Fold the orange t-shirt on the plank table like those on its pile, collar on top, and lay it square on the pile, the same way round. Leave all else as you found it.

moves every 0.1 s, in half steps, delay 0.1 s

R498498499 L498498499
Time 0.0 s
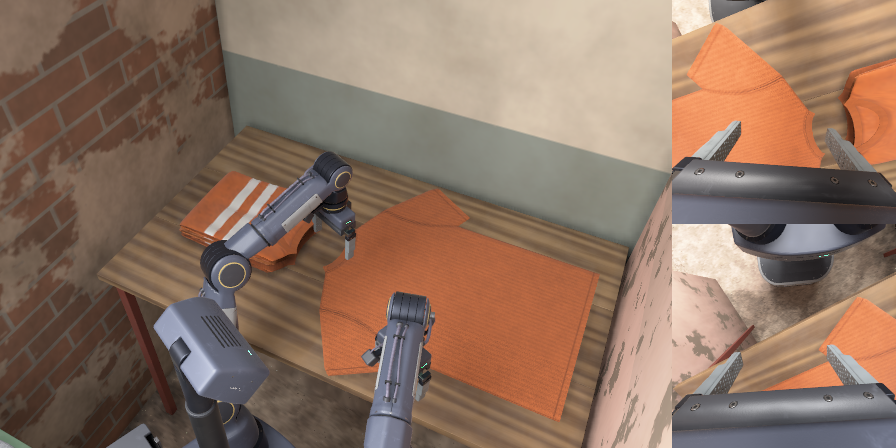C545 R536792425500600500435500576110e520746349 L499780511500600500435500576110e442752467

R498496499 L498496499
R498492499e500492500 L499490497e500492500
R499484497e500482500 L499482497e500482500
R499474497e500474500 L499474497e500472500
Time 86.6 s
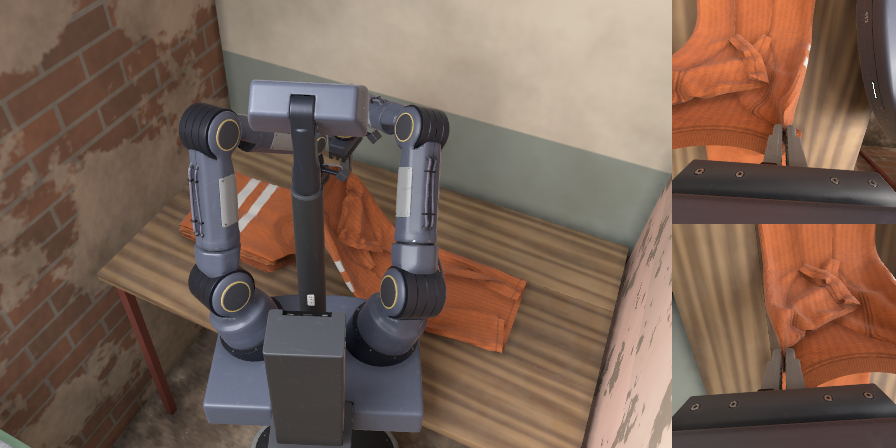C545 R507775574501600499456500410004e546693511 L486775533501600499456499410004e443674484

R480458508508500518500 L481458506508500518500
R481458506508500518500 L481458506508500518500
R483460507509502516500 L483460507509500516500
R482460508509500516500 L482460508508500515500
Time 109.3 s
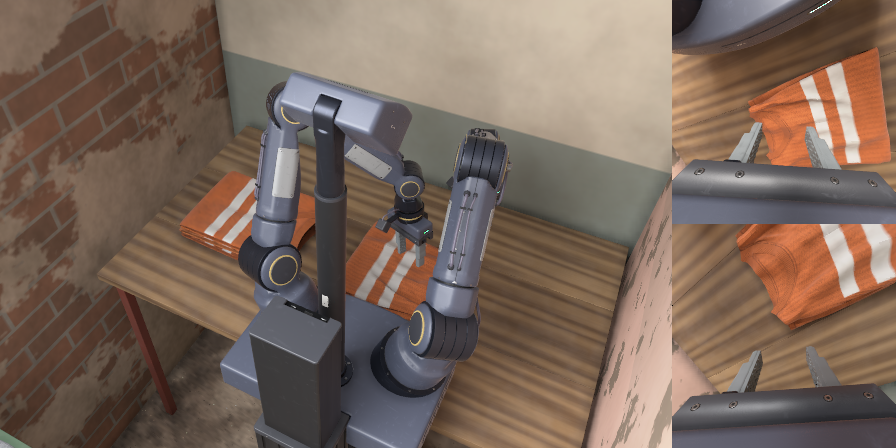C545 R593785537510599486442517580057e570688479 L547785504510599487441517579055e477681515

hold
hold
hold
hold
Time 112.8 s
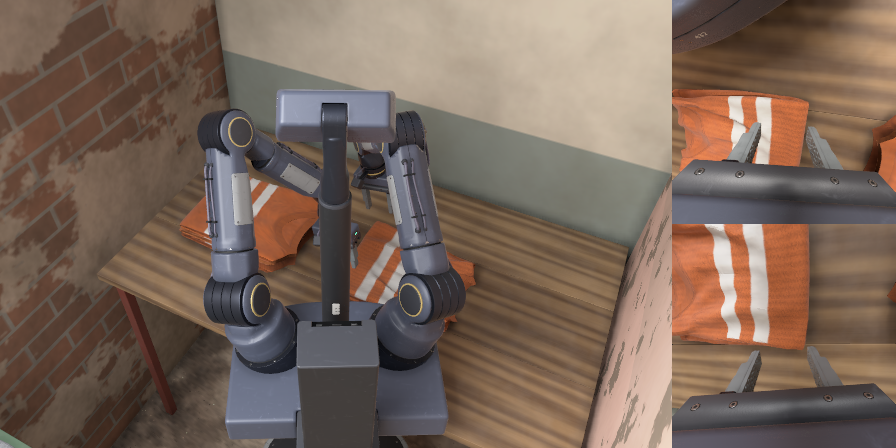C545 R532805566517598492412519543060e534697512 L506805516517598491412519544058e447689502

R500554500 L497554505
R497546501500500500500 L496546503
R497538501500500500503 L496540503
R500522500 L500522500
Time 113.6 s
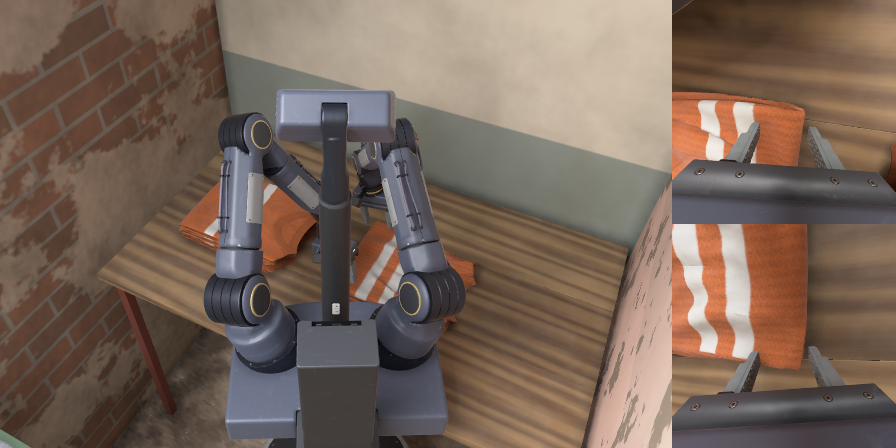C545 R531821567517598492412519543063e532706518 L505820517517598492412519543061e454697510

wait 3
L500500500
R498498499
hold
R499498497 L501498498
hold
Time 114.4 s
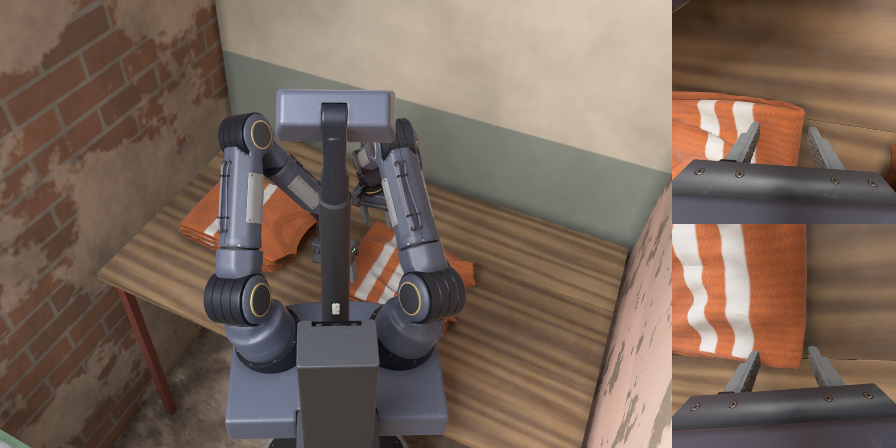C545 R531820567517598492412519543063e532706518 L505821518517598492412519543061e454697510

L501500498
R501504498 L501506498
R501512498 L499512497
R499518497 L499516497500498500500
R499518497 L498518499
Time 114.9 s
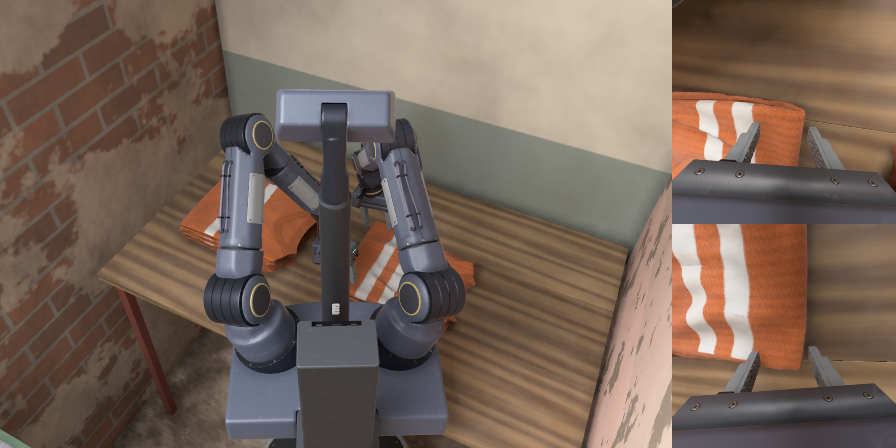C545 R531821567517598492412519543063e532707519 L505822518517598492412519544061e455698511

R499518497 L500518500
R499518497 L501518498
R501518498501502498500 L499516497
R501514498 L499514497
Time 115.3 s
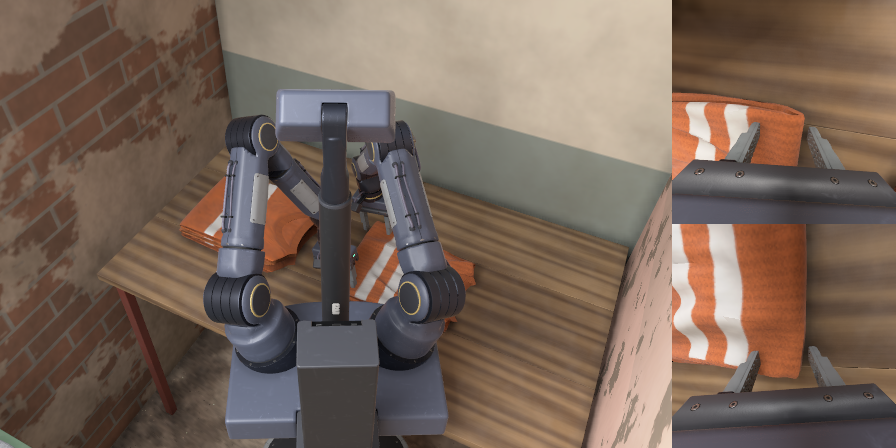C545 R531826567517598492412519543063e531710520 L505826518517598492412519543061e457701513

R499506497500500500500 L499508497
L500502500
hold
hold
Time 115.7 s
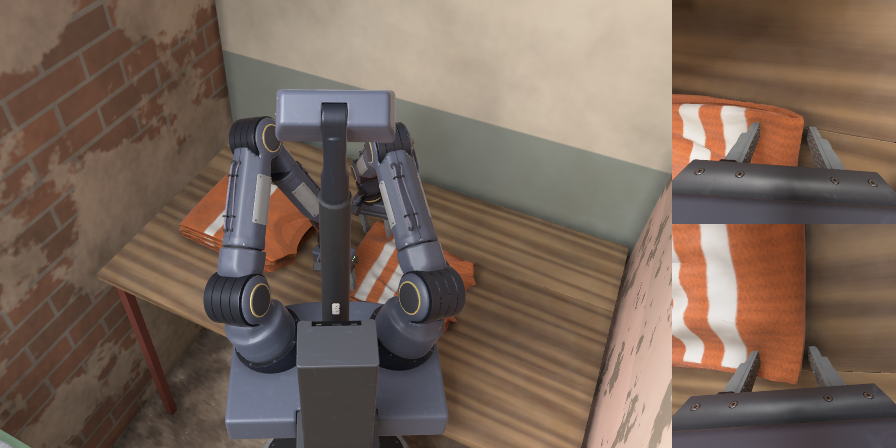C545 R531828567517598492412519544063e530711521 L505828518517598492412519543061e458702514

R500500500
L499500497
R501502498 L499502497
R499504497 L501504498
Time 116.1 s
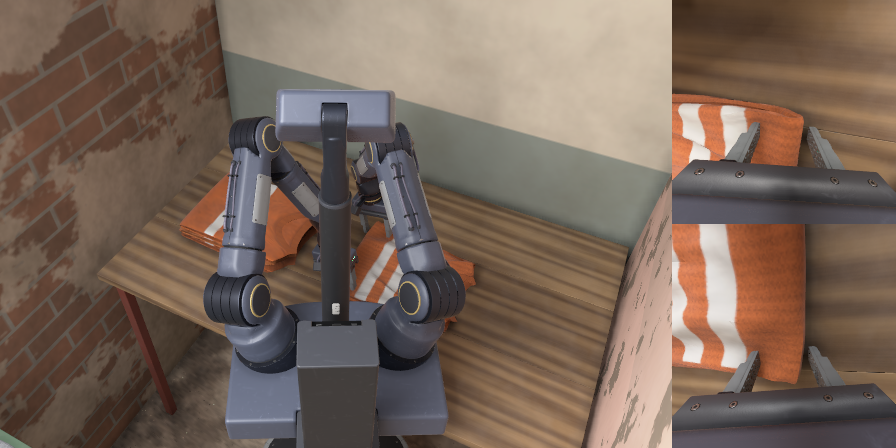C545 R531829567517598492412519544063e530712521 L505828518517598492412519543061e458702514

R499504497 L501504498
R501504498
R501504498 L499502497
L499504497
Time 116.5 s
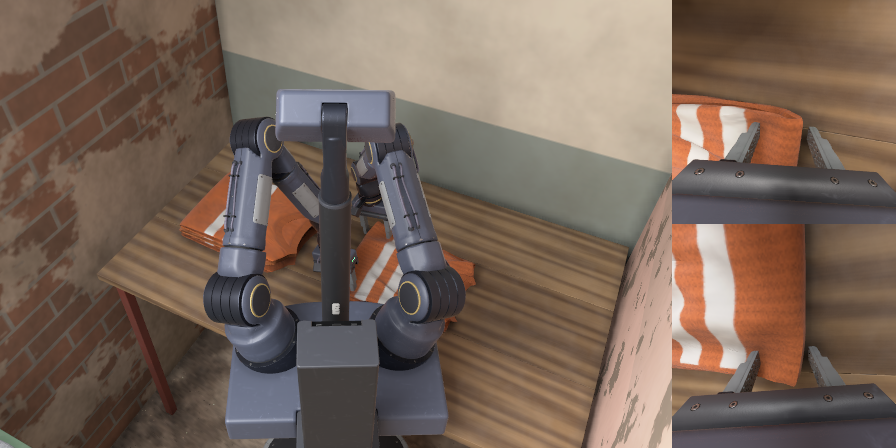C545 R531830567517598492412519544063e530712522 L505829518517598492412519543061e459703514

R498502499 L499504497
R498504499 L501502498
R501504498 L501502498
hold
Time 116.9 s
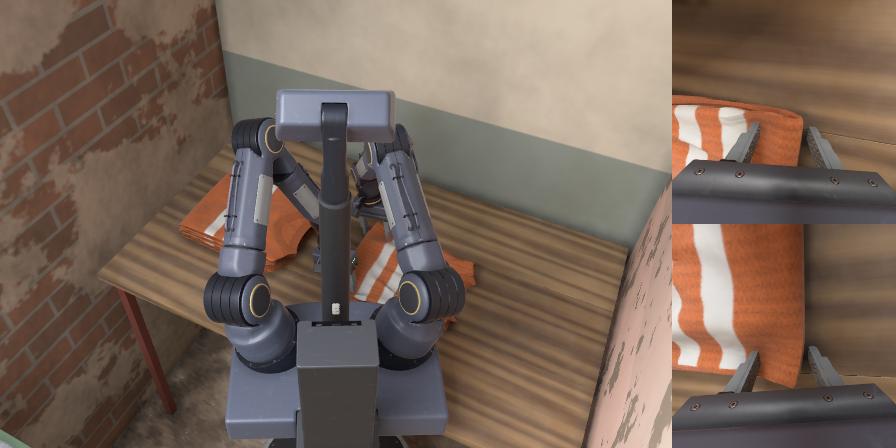C545 R531830567517598492412519543063e530713522 L505830518517598492412519543061e459703515

hold
R501502498
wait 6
L498500499
R501502498501500503500 L498502499501500503500
R498504499503500506500 L498504499503500506500
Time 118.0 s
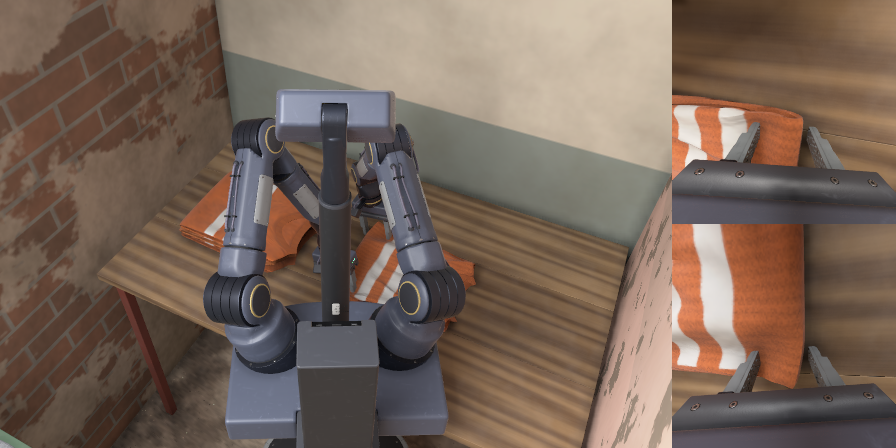C545 R531831567517598492412518543063e530713522 L505830518517598492412519543061e459703515

R498502499505500507500 L498504499504500509500
R497502501505500507500 L496502500504500509500
R498500499503500506500 L496500500503500506500
R498500499 L498502499
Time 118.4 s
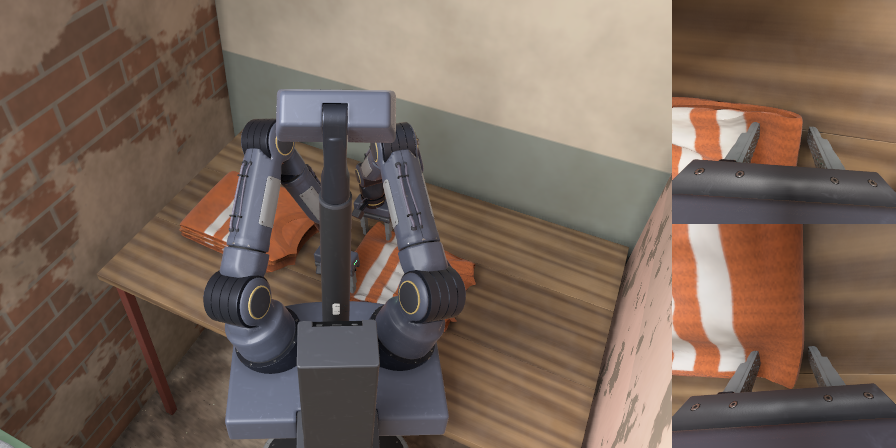C545 R531831567512599494411513544063e533712522 L504831518512599494411513543061e465702513

R499502497
hold
R499502497
R498502499500500500500
R498502499
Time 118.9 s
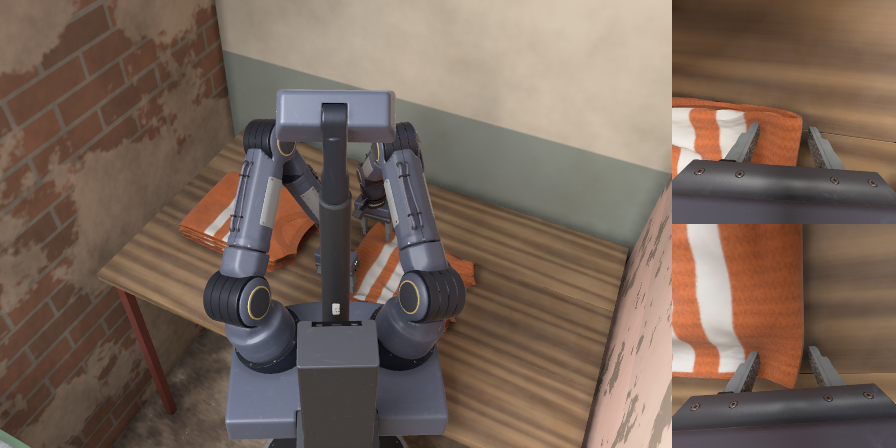C545 R531831567510599495411512544063e534711522 L504831518511599495411512543062e466702512

R499502497500500500494 L499504497502500501495
L501504498
R502504496500500500489 L502502496499500502490
R505502496 L504502497
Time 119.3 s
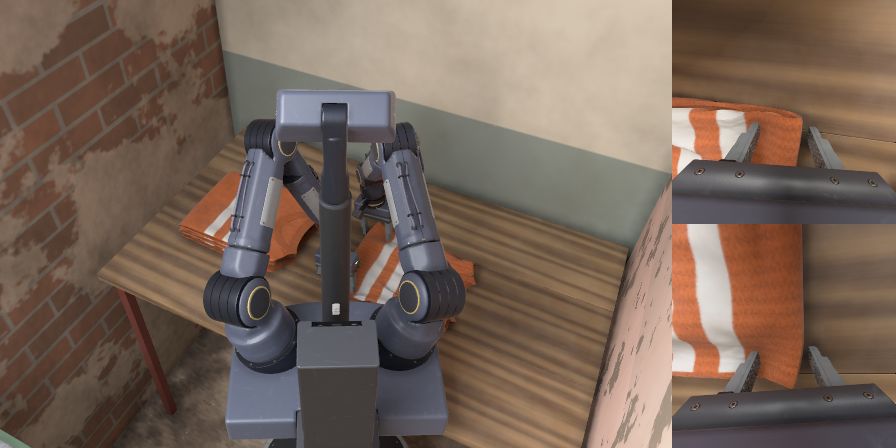C545 R531831567511599495411512544063e534712522 L504831518511599495411512543062e467702512

R505502496502500501494 L502502496500500500495
R505502496 L505502496
R502502496499500502495 L502504496502500501494
R505502496 L505502496
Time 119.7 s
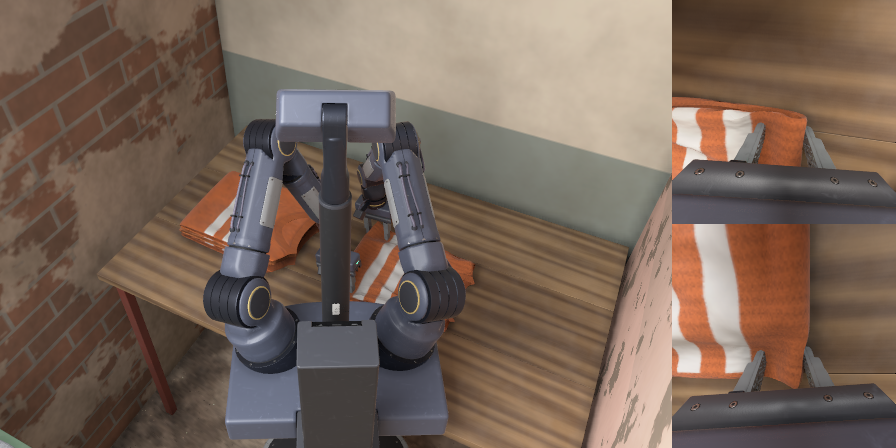C545 R532831567511599495411512544047e534711522 L505831518511599494411512543047e466702512

R505504496502500501494 L502502496501500503494
R505504496 L502504496
R502502496500500500495 L502504496500500500495
R505502496 L505504496500500500500
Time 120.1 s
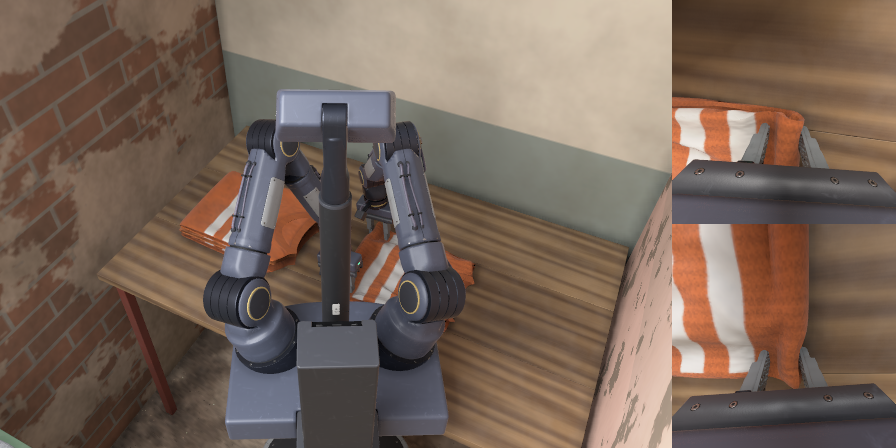C545 R532831566511599496411512544037e535711522 L506831517511599495411512543037e468702512

R505502496499500502494 L502504496501500503494
R505504496 L503502495
R505504496502500501494 L502504496500500500494
R505502496 L504504497500500500500
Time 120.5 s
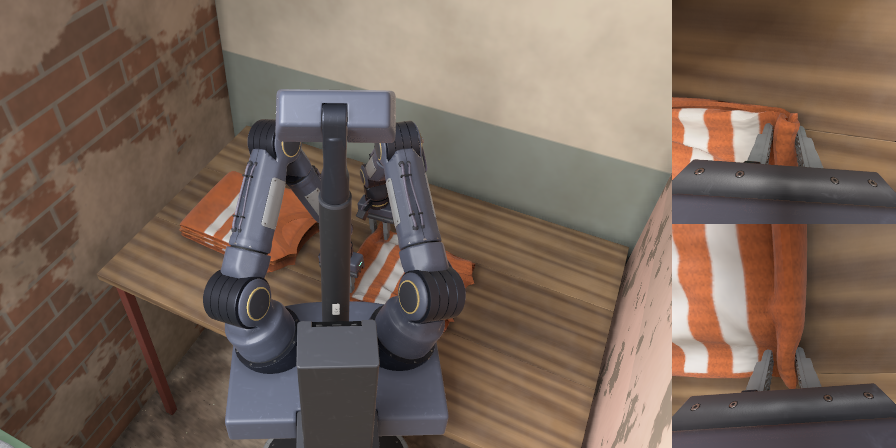C545 R533831566510599495411512544028e535711522 L507831517510599495411511543027e469702511

R505502496500500500494 L504504497500500500494
L505502496
R505504496500500500493 L503504495502500501493
R506502497 L505504496
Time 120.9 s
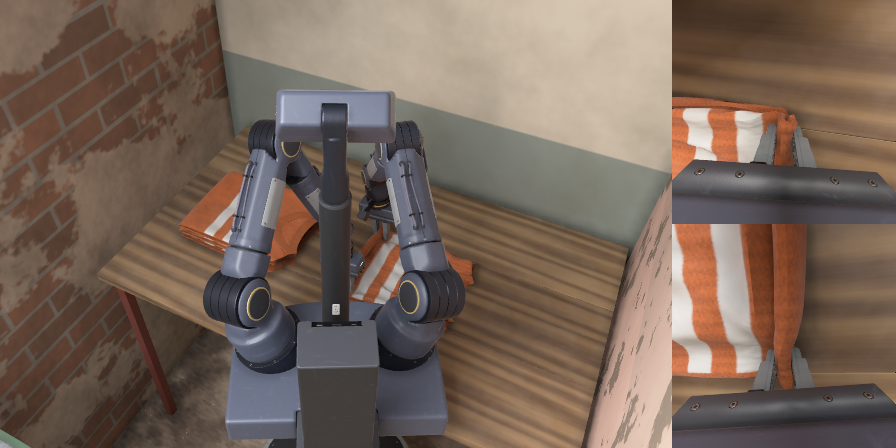C545 R534831566511599495411512544019e536710522 L508831516511599495411512543018e469702512

R506502497500500500494 L505504496499500502494
R507504495 L503504495
R507504495500500500494 L503504495500500500494
R507502495500500500494 L506504494500500500494
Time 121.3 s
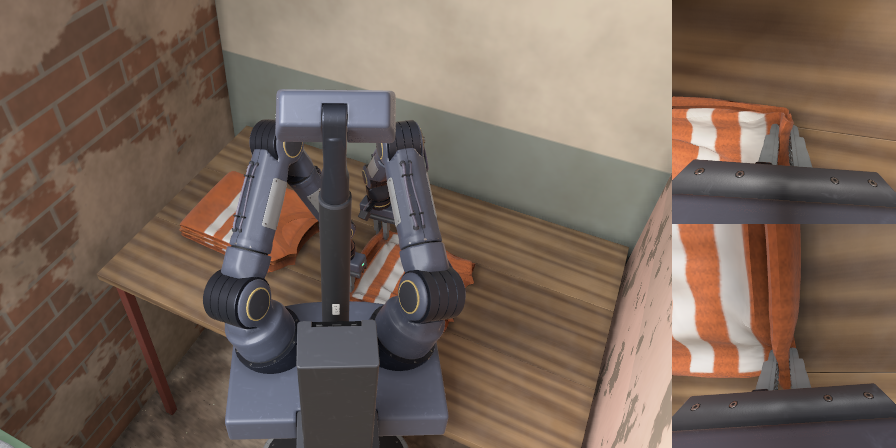C545 R535831565511599495411512544013e536710522 L509830516510599495410512543011e470702511

R507502495500500500495
R505504496500500500495 L503502495
R505504496500500500495
hold
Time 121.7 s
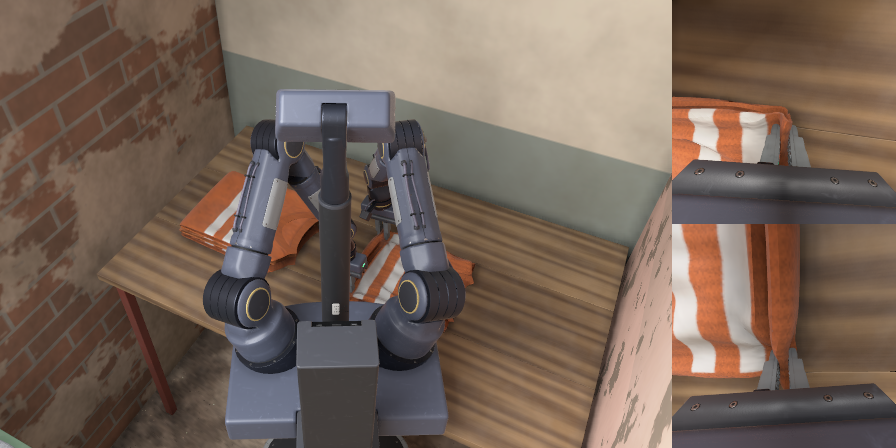C545 R535830565510599495411511544010e537709521 L509830516510599495410512543009e470701511

L502504496
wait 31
R504502497 L502502496
R505490496500500500500 L503490495502500501500
R505478496501500503500 L503478495501502503500
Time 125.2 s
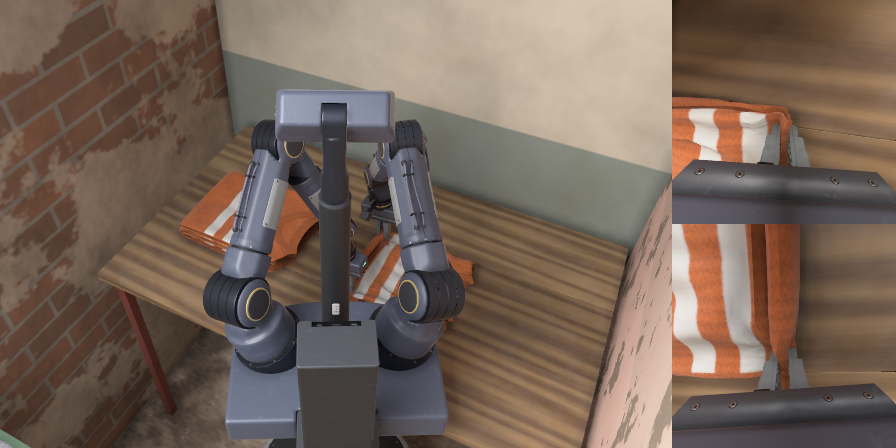C545 R536830565510599495411511544010e537709521 L509830516510599495410511543009e471701511

R505468496 L503468495503502504500
R502464496501500503500 L504464497503500504500
R502460496503500504500 L503462495502500505500
R503458495503500504500 L503460495
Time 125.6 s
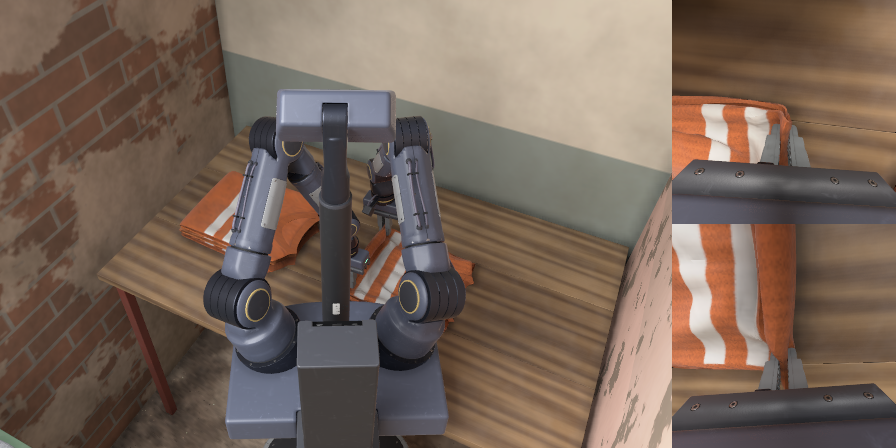C545 R536824565508600496411509544009e540704519 L510824515508600497410509544008e470697507

R505456496503500504500 L505456496503500504500
R503454495501500503500 L504454493502500505500
R503454495501500503500 L506454492502500505500
R506450494502500505500 L506452494503500504500
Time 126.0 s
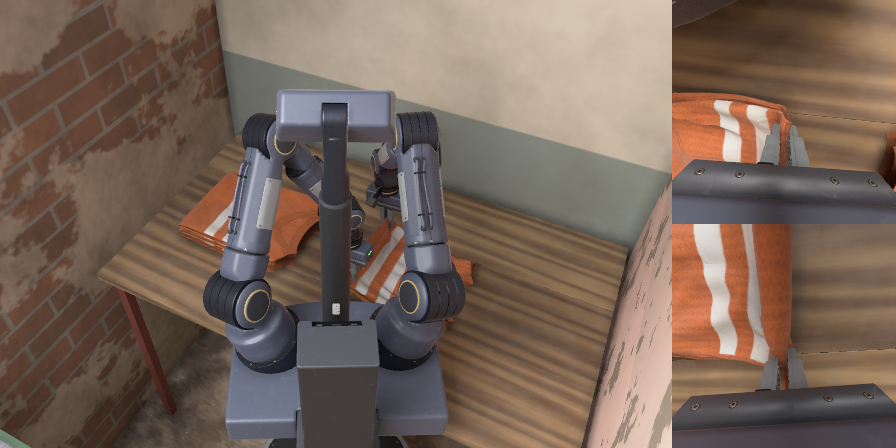C545 R537816564505600498410506544009e543698514 L511816515505600498410506544008e468691501

R506450492502500505500 L506450492503500504500
R506448492503500504500 L507448490502500505500
R506446492503500504500 L509448491502500505500
R507444490502500505500 L509446491502500505500
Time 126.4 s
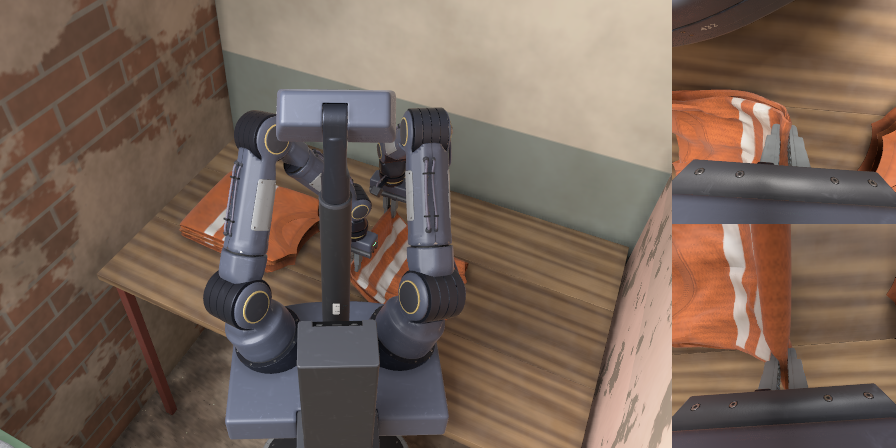C545 R538806563502600499410502544009e548691508 L513805513502600499410502544008e465685495

R507444490502500505500 L508446489502500505500
R508442489502500505500 L508444489504500505500
R508444489503500504500 L508444489504500505500
R507444490503500504500 L509444487502500505500
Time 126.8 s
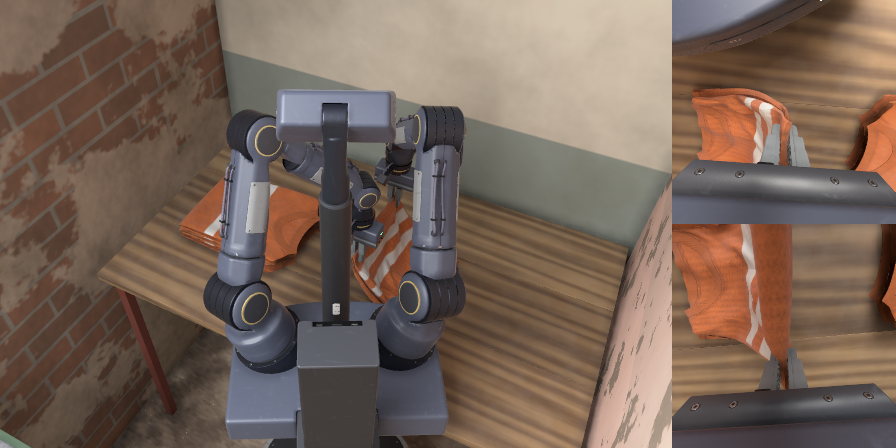C545 R541792561498600500410498544009e553685500 L515792511498600501410497544008e463681488

R508444489 L509446487
R508442489 L511444488
R508442486 L509442487
R508446484 L508446484
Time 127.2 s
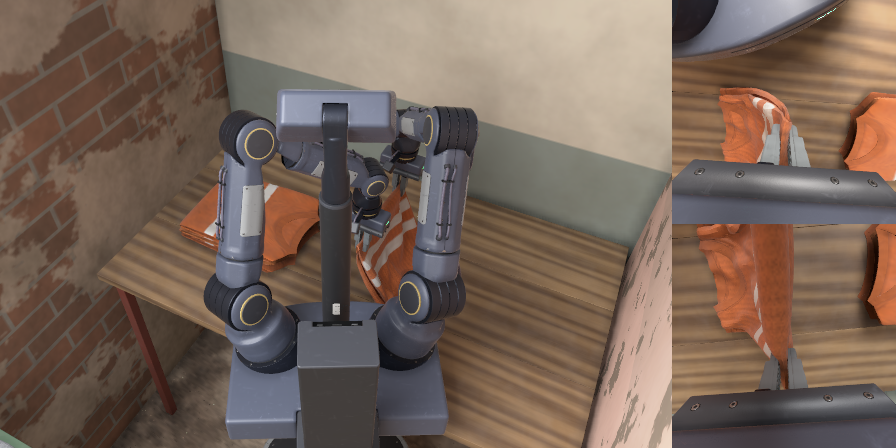C545 R543780559496600502410496544009e557680492 L517779509495600502410495544008e460677483

R508446486 L508446484
R508446486 L508446484
R508448486 L508450486
R505448487 L506450485
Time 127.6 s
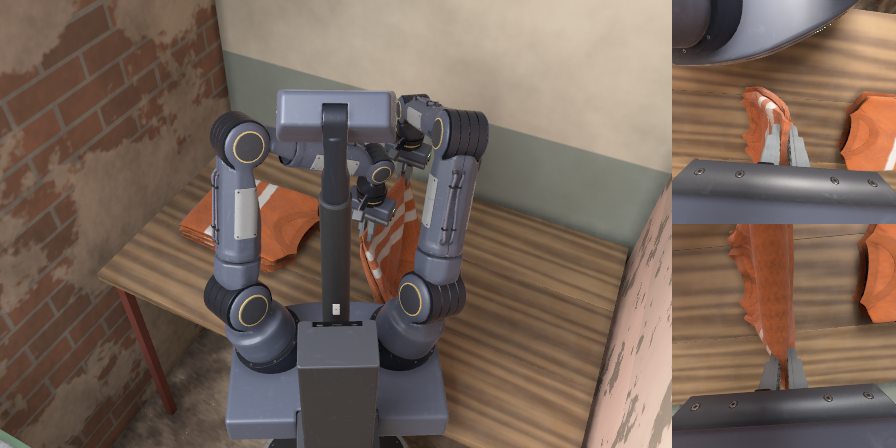C545 R545768556496600502410496544009e560676485 L520767506495600502410495544008e457675478

R504448488 L505448487
R502452488 L504452488
R501452489499500497500 L503454490499500497500
R500454491 L501456489
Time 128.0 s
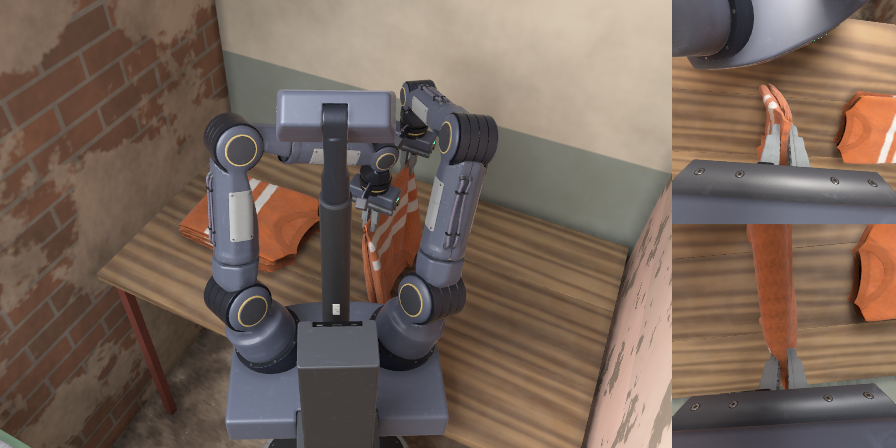C545 R546758554496600502410496544009e563675479 L521758504495600502410495544008e454674474

R500456491499500497500 L500456491499500497500
R500460491499500497500 L503460490497500496500
R500460491499500497500 L500460491
R500462491499500497500 L499462493499500497500
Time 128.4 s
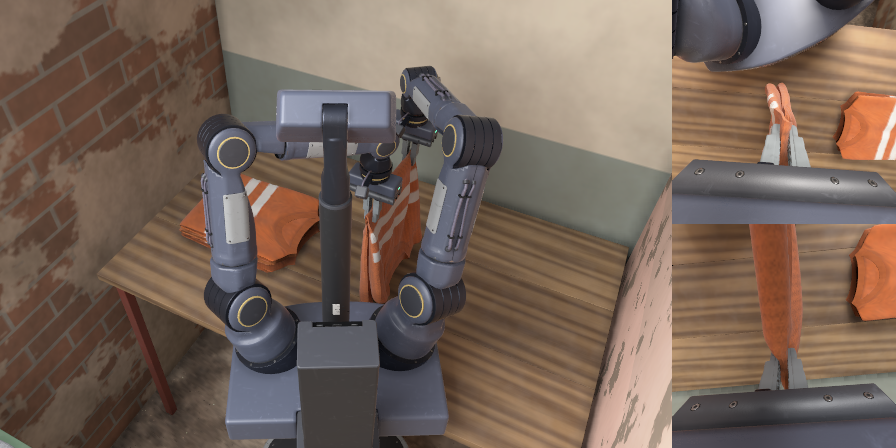C545 R546747552498600501410498544009e564674476 L522747502498600501410498544008e452673472

R499464493497500496500 L500464491
R498470495 L499472493
R498482495 L498482495
L499494497498500499500
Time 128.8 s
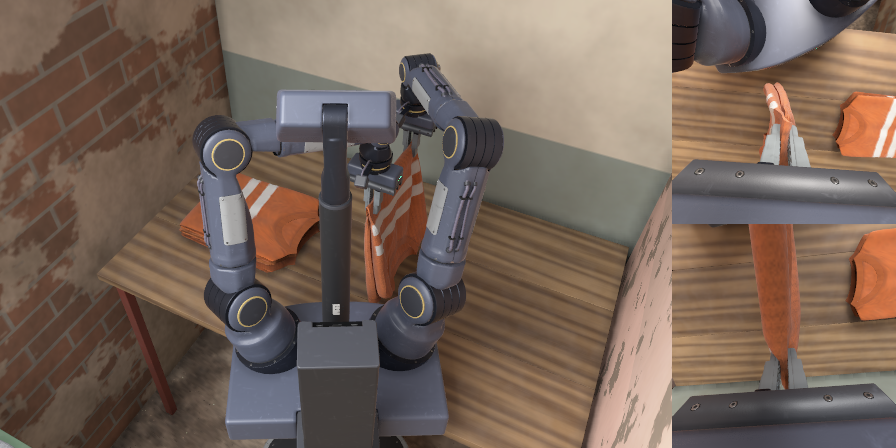C545 R546740551500600500410500544009e564673475 L522740501499600500410499544008e450672470

hold
hold
hold
hold
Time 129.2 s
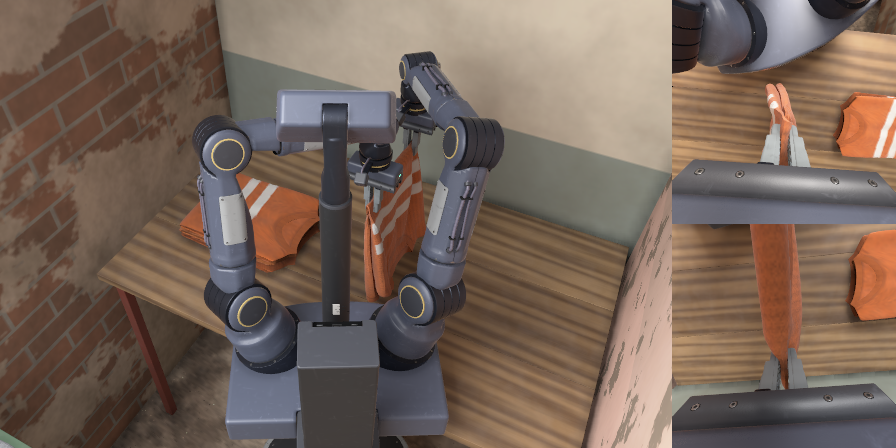C545 R546739551500600499410500544009e564673475 L522739501500600499410500544008e450672471

L497498496
hold
L497500496
hold
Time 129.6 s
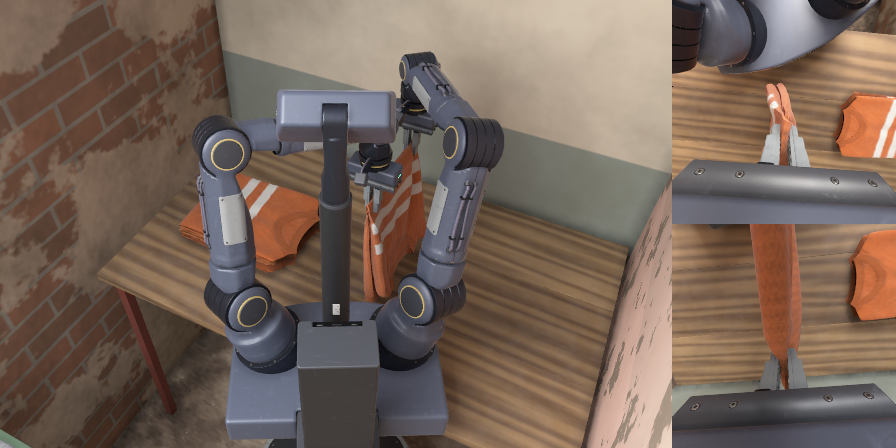C545 R546739550500600499410500544009e564673475 L522739500500600500410500544008e450672470

hold
hold
hold
hold
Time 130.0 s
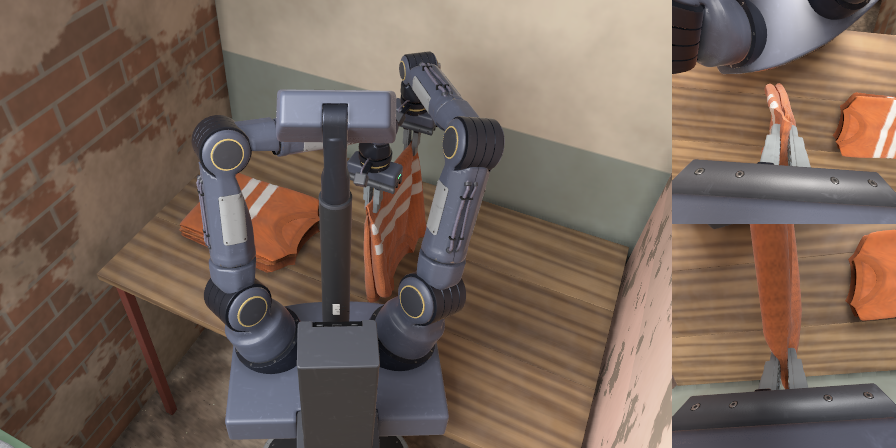C545 R546739550500600499410500544009e564673475 L522739500500600500410500544008e450672470

hold
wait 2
B502503500
B507511500
B514522500
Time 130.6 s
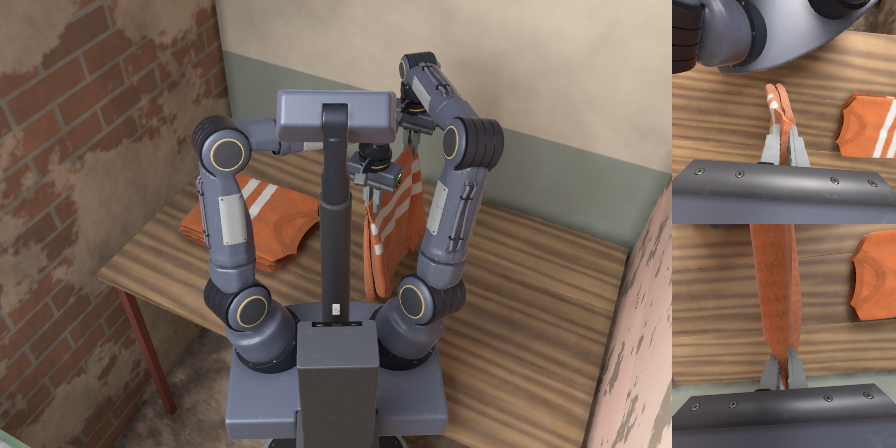C545 R546739551500600500410500544009e564673475 L521739500500600500410500544008e449672471

L490498502501500498500 B521533500
B526541500
B529547500
B531550500
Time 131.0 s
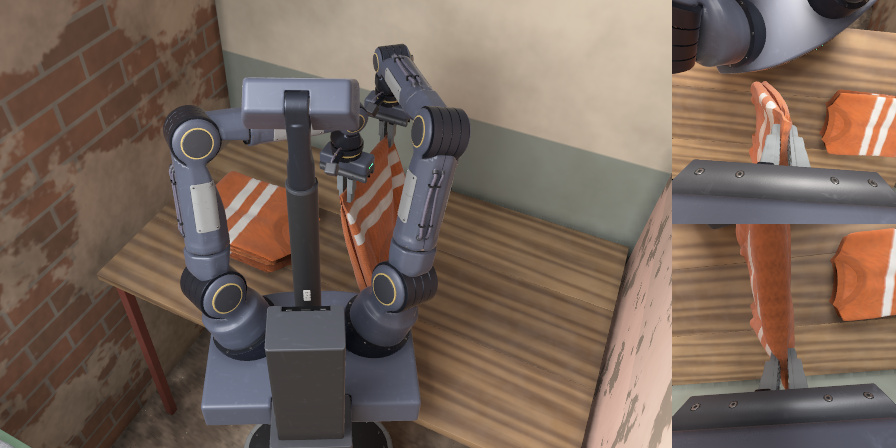C545 R529739560500600499410501544009e550673483 L504739510500600500410500544008e435672478

R502498496 B533552499
B531548500
B527543500
B521534500
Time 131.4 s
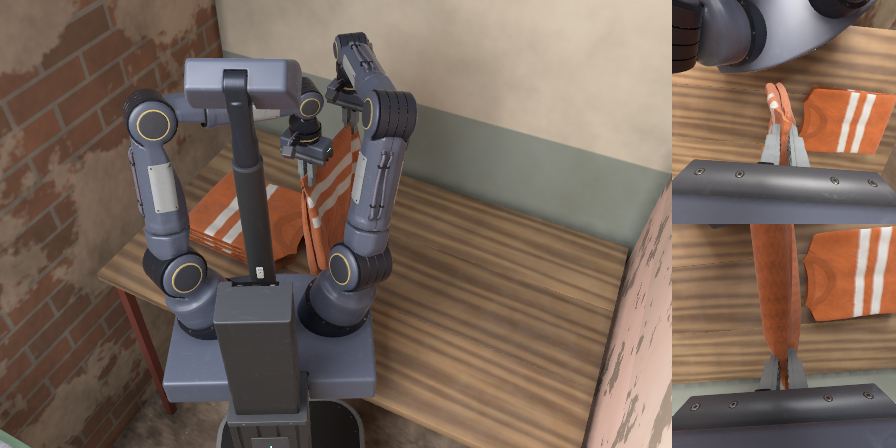C545 R507740574500600499410501544009e527673496 L482739524500600500410500544008e413672492

B515524500
B508513500
hold
hold
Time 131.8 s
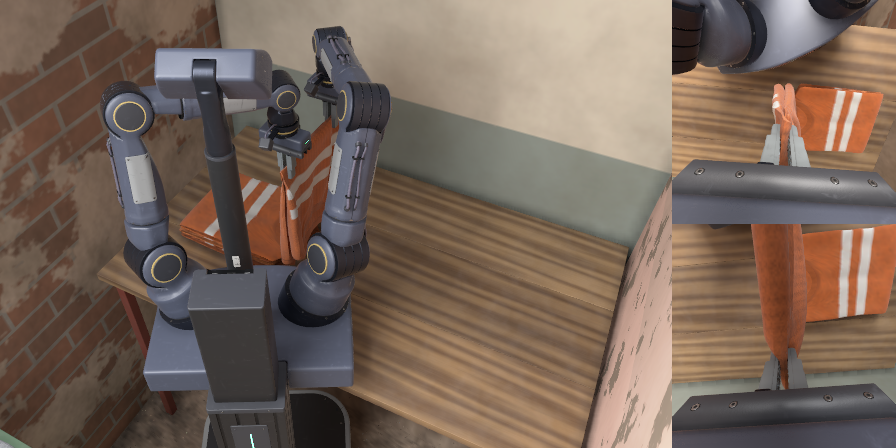C545 R497739578501600499410501544009e516673502 L472739528501600500410501544008e401672498

hold
hold
hold
hold
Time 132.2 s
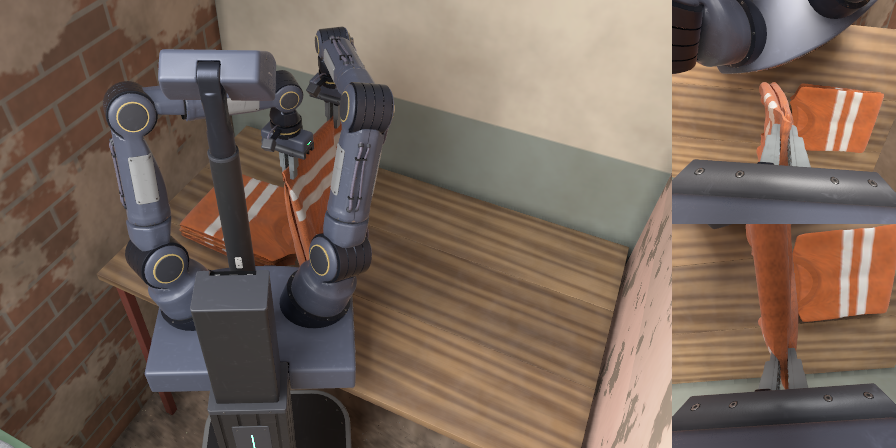C545 R499739578500600499410500544009e516673502 L474739528500600500410500544008e402672498

hold
hold
hold
hold
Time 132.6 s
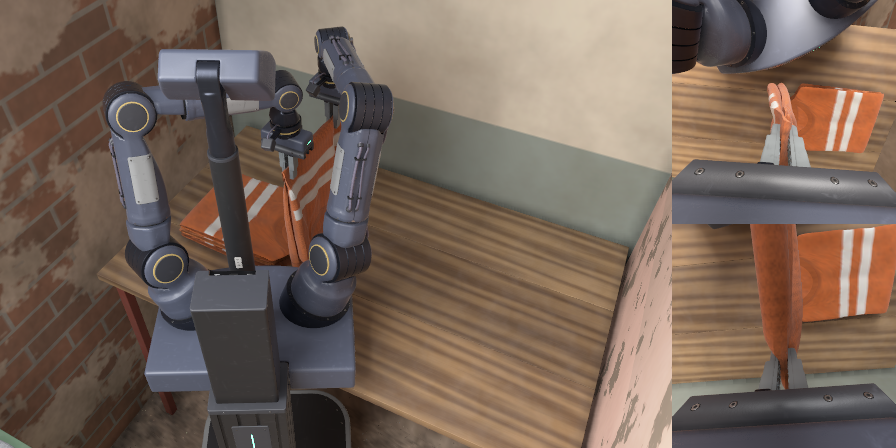C545 R498739578500600499410500544009e516673502 L473739528500600500410500544008e402672498

hold
hold
hold
hold
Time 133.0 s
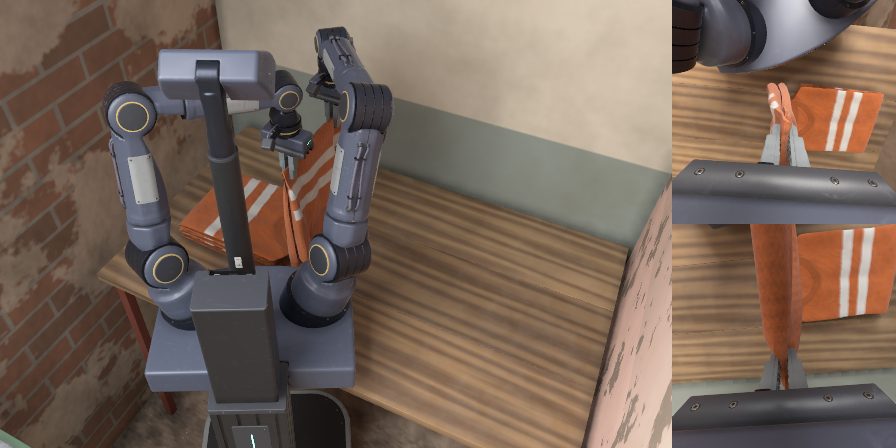C545 R498739578500600499410500544009e516673502 L473739528500600500410500544008e402672498

hold
hold
hold
hold
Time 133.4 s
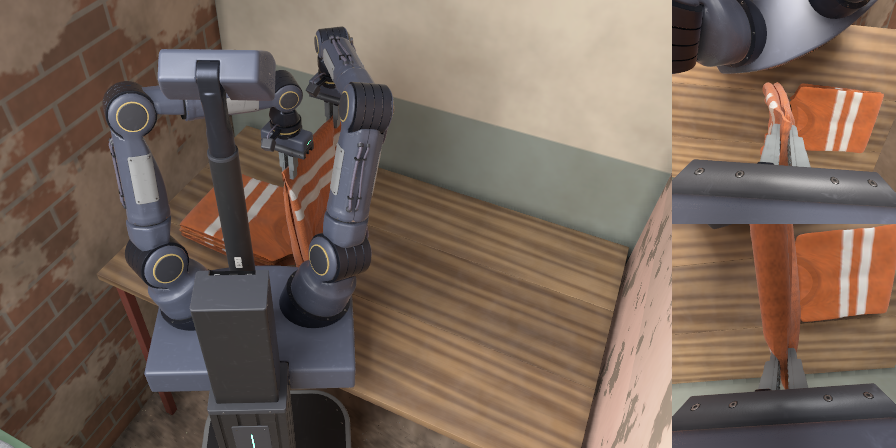C545 R498739578500600499410500544009e516673502 L473739528500600500410500544008e402672498

hold
hold
hold
hold
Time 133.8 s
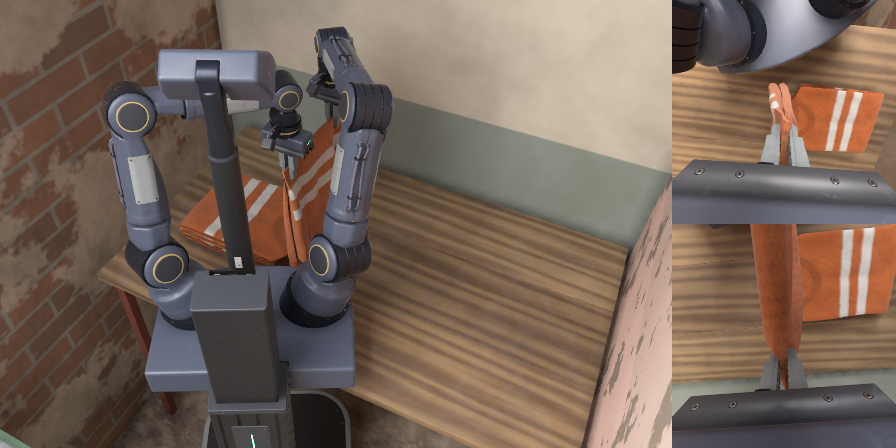C545 R498739578500600499410500544009e516673502 L473739528500600500410500544008e402672498

hold
hold
hold
hold
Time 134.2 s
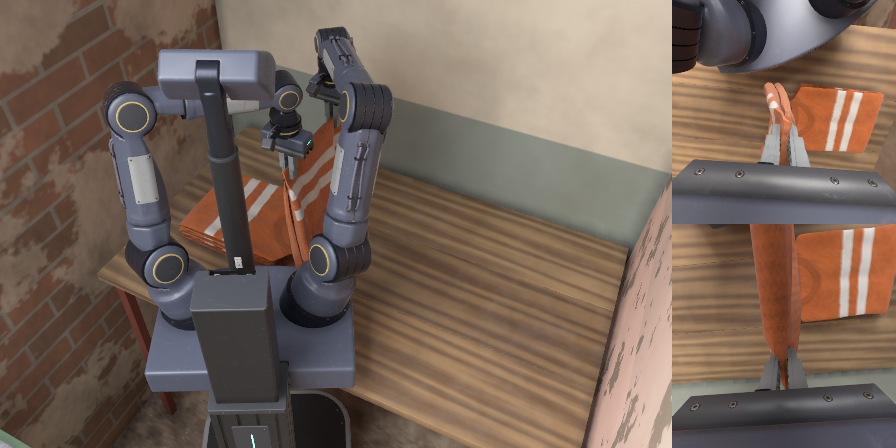C545 R498739578500600499410500544009e516673502 L473739528500600500410500544008e402672498

hold
hold
hold
hold
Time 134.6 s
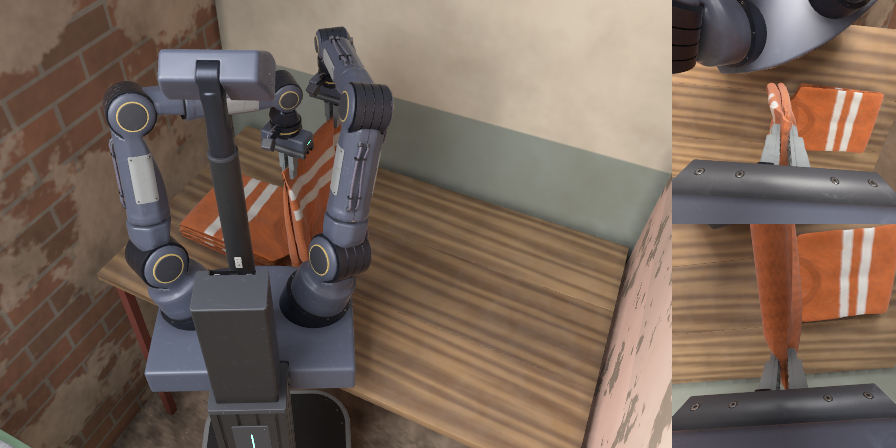C545 R498739578500600499410500544009e516673502 L473739528500600500410500544008e402672498

hold
hold
hold
hold
